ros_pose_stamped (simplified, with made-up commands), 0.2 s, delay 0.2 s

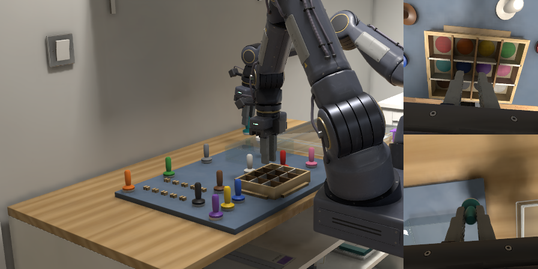R 690 -235 111, 15 1 -99, 0 -100 -1, 16. L 410 20 96, 0 0 -100, 4 -100 0, 21. Base. Camera -535 1257 575, 67 -70 -25, -73 -69 -4
right_pose: {position: {x: 0.6901, y: -0.2352, z: 0.1113}, orientation: {x: -0.997, y: 0.000, z: -0.074, w: 0.003}}
right_gripper: {position: 0.0158}
left_pose: {position: {x: 0.4096, y: 0.0196, z: 0.0960}, orientation: {x: 1.000, y: 0.019, z: 0.002, w: 0.000}}
left_gripper: {position: 0.0209}
base: {forward: 0.0000, left: 0.0000, turn_left: 0.000}

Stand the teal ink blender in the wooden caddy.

right_pose: {position: {x: 0.6315, y: -0.1721, z: 0.1462}, orientation: {x: -0.997, y: -0.001, z: -0.073, w: -0.001}}
right_gripper: {position: 0.0100}
left_pose: {position: {x: 0.4748, y: 0.0818, z: 0.1178}, orientation: {x: 1.000, y: 0.014, z: 0.018, w: 0.002}}
left_gripper: {position: 0.0280}
